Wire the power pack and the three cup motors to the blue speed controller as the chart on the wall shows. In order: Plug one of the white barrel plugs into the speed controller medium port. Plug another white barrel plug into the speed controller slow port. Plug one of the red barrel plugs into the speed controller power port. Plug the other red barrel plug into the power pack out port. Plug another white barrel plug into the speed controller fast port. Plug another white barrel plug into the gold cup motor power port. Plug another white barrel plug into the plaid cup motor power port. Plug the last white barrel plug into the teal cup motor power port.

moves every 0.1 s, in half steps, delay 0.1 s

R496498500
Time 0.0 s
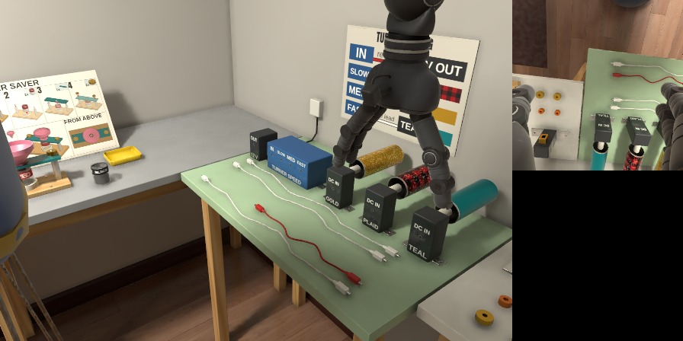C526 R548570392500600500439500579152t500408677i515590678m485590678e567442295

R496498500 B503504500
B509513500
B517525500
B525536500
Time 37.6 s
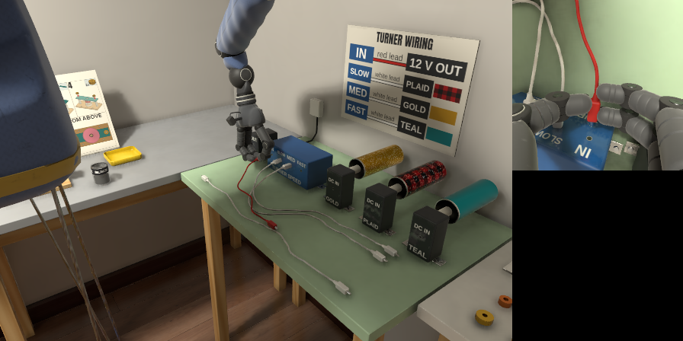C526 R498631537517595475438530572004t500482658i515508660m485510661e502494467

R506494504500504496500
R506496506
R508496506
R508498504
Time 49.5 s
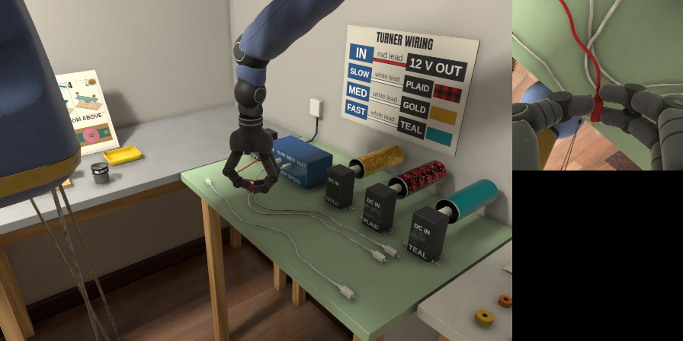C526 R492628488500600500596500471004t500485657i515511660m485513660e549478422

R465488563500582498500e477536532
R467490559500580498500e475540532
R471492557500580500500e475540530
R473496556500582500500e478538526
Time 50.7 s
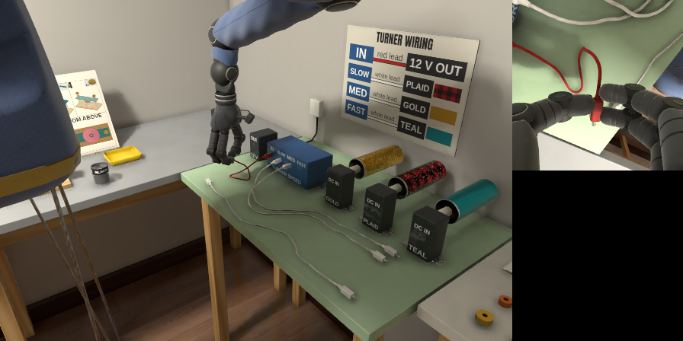C526 R476624524500600499451499413004t500485657i515511660m485513660e530499443

R495502550502582500500e469500531
R497500552500580500500e468522525
R497504550500580500500e466532523
R497504550500580498500e464520525
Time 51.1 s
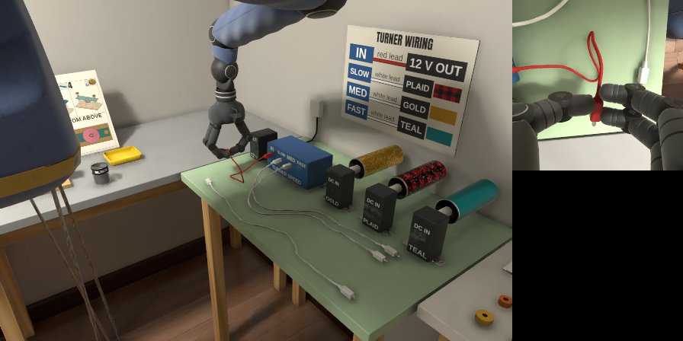C526 R475625537499600499406499466004t500485657i515511660m485513660e524503449

R499504546500580498500e464520525
R497504542500580500500e466524523
R501506534500580498500e470506521
R505508528502580498500e476510518
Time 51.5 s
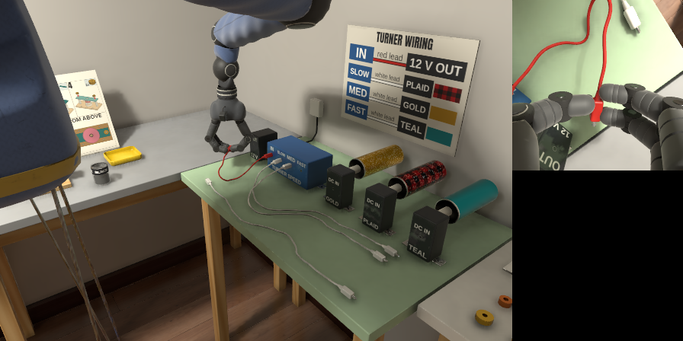C526 R475627548499600499404499527004t500485657i515511660m485513660e516507454

R515508528502574498500e478522512
R521512528500564500500
R527510528502542500500
R532508525502518498500
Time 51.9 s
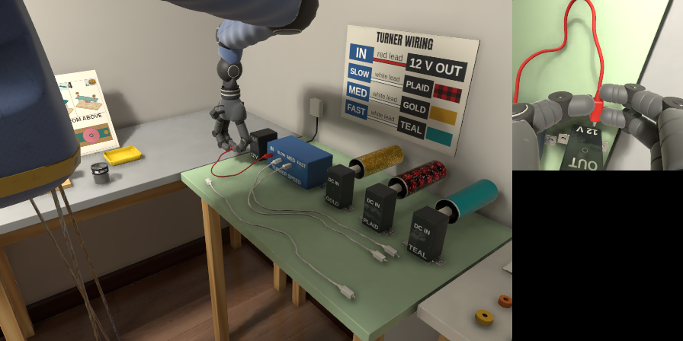C526 R478629555499600499433500574004t500485657i515511660m485513660e511511458

R520502514
hold
hold
hold
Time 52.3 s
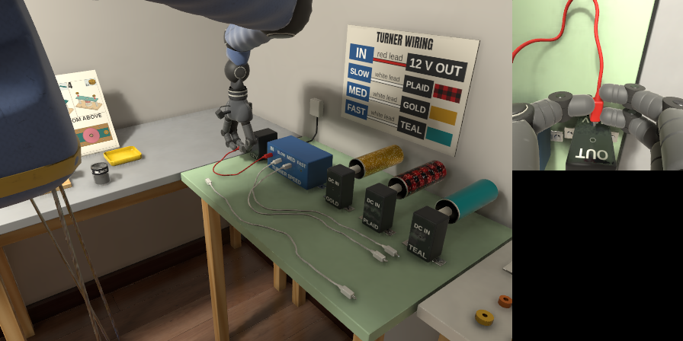C526 R483631558500600500439500579004t500485657i515511660m485513660e508512459

hold
R502500500
R506502504500496500500
R506500504
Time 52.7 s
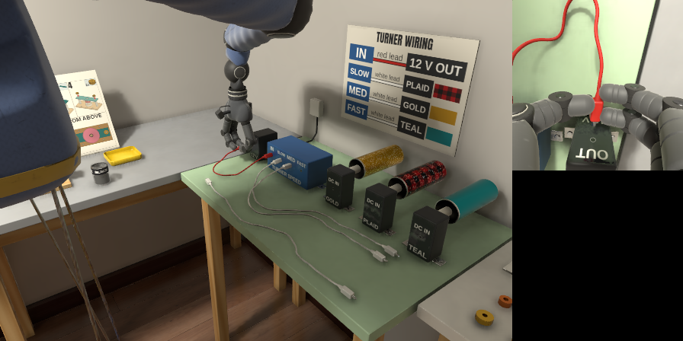C526 R483631558500600500439500579004t500485657i515511660m485513660e509512459

R506498504
R508498504
R508496504
R506496504
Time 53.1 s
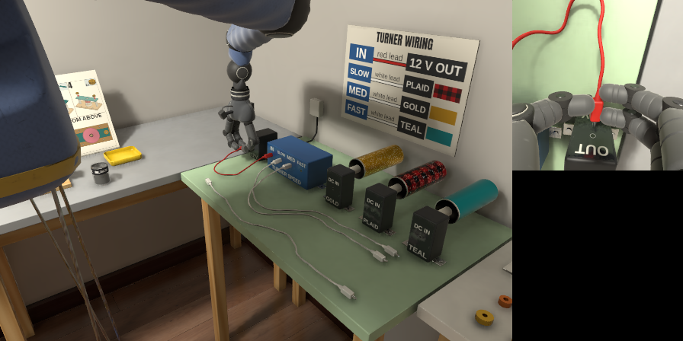C526 R485631560500600500437500578004t500485657i515511660m485513660e508512459

R506498504
R508498504
R508498504
R506496504
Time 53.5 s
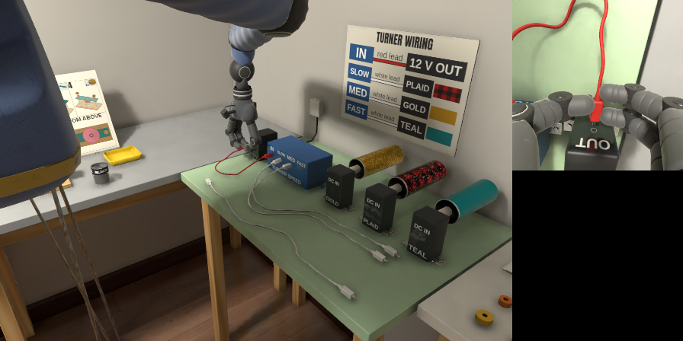C526 R487631561500600500437500578004t500485657i515511660m485513660e507511460

R506496504
R508498504
R508498504
R510498506
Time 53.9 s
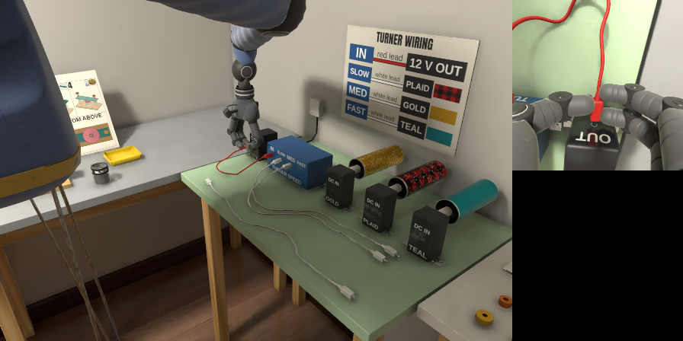C526 R489631562500600500437500578004t500485657i515511660m485513660e506511461

R512498506
R514498506
R516498508
hold
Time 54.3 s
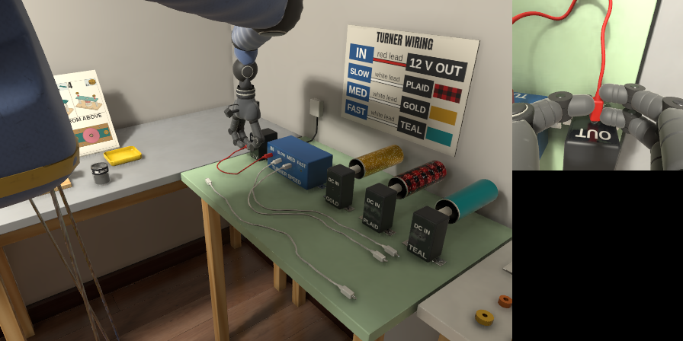C526 R489631563500600500437500578004t500485657i515511660m485513660e505511462

hold
R502498498
R496498496
R496498494
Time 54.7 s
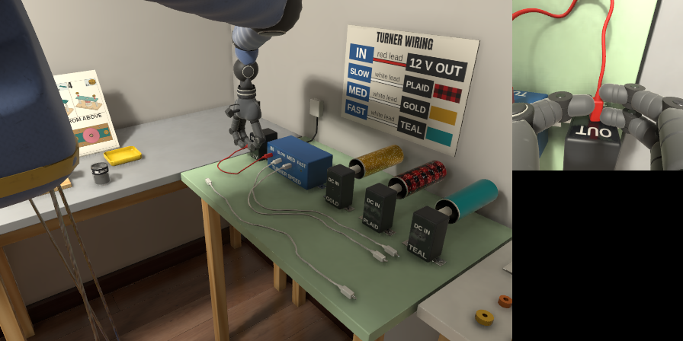C526 R490631563500600500437500578004t500485657i515511660m485513660e505511462

hold
hold
R498496498
hold
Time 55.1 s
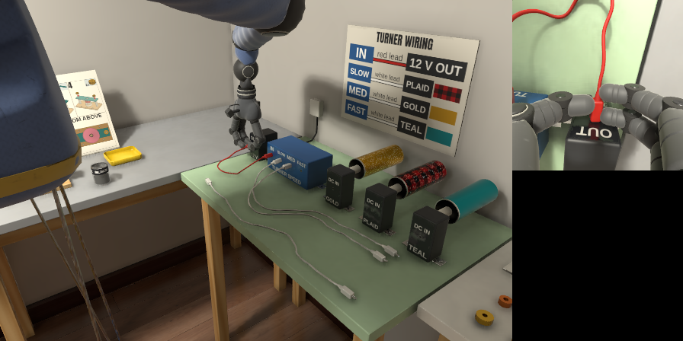C526 R490631563500600500437500578004t500485657i515511660m485513660e505511461

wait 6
Rt500516490i500486492m500484491
Rt500514492i500489493m500487492
Rt500504497i500498497m500496496
R498498496t500494501i500508500m500506499
Rt500491502i500511500m500508500
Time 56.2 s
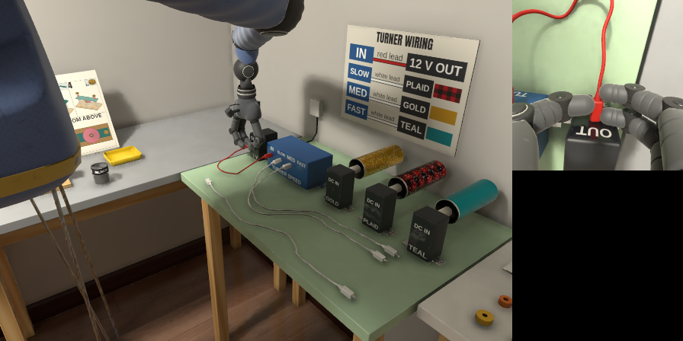C526 R490631563500600500437500578004t500485657i515511660m485513660e505511461

Rt500490503i500511501m500509500
Rt500494501i500507501
Rt500499500i500502500m500502500
hold
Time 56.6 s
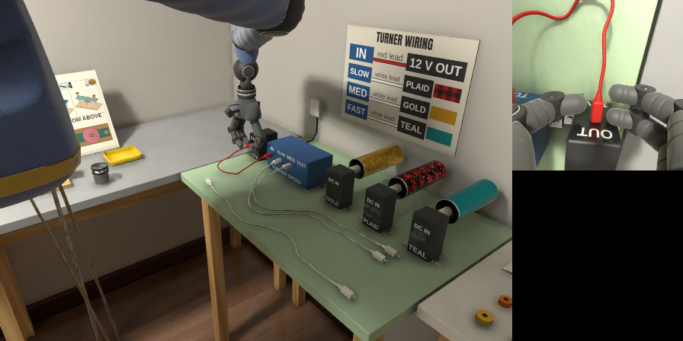C526 R490631563500600500437500578024t500476659i515522660m485522660e505511461

hold
hold
R494484496500498500500
R486462490500496500500
R475456472500480500500
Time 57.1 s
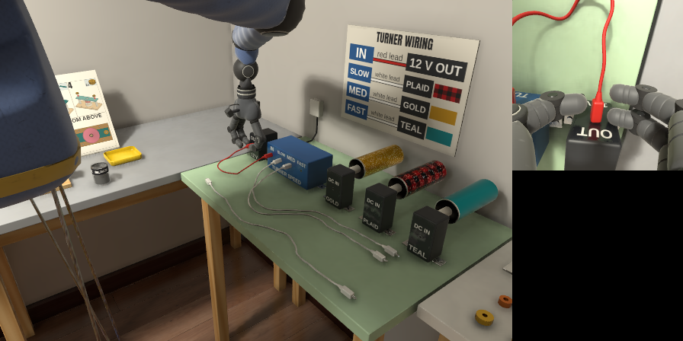C526 R490631563500600500437500578023t500477659i515522660m485522660e506511461

R461466447500454500500
R453484431500436500500
R451498427500426500500
R449504427498422500500e532480477
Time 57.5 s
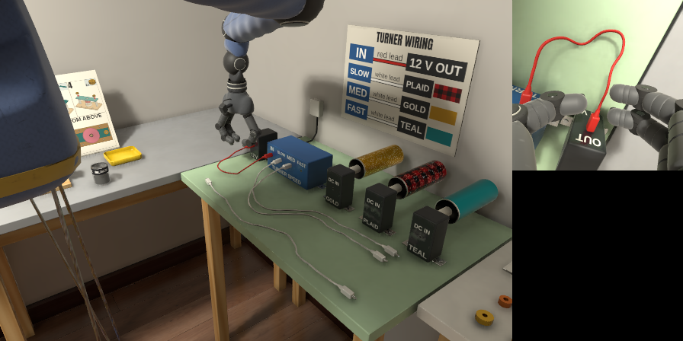C526 R482623553501600501417500555023t500477659i515522660m485522660e516506455

R447506425498422500500e526480482
R449508425498422502500e526482480
R449510427498422502500e518484488
R451514429498426500500e512486492
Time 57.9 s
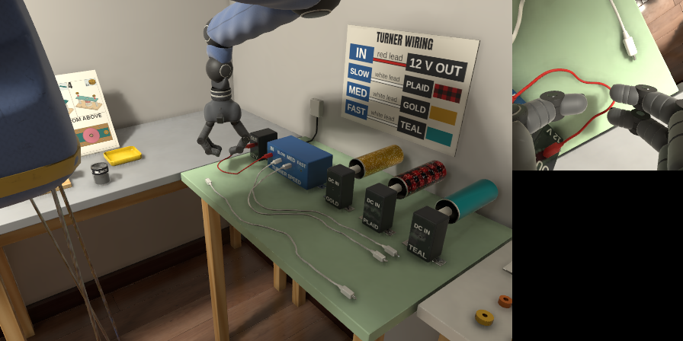C526 R471625537501600501400501499023t500477659i515522660m485522660e523501450

R455518435498434500500
R467524451498450502500
R479530472498470502500
R488524488500486500500
